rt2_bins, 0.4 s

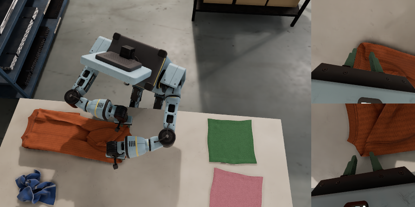R 349 41 881, -1 -1 -100, 34 -94 0, 38. L 561 112 880, 0 0 -100, 34 -94 0, 38. Base. Camera 799 537 2418, -40 -22 -89, -44 90 -3

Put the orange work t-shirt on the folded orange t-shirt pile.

0 127 128 131 128 128 128 166 129 128 130 128 128 128 167 128 128 128
